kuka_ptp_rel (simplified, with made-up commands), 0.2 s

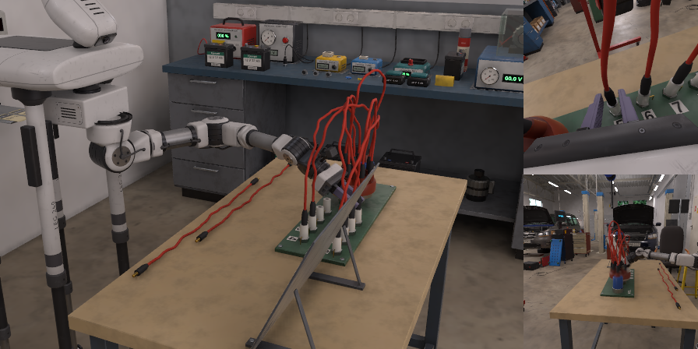R joints -66 89 87 95 119 40 -34, 940 148 901, 85 -11 -51, -14 -99 -1, 27. Torso joints 514. Base. Camera 1331 -1377 1566, -38 86 -35, 91 41 0

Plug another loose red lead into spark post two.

PTP_REL {A1 -0.53, A2 0.23, A3 -0.24, A4 0.90, A5 0.15, A6 0.83, A7 -0.87}
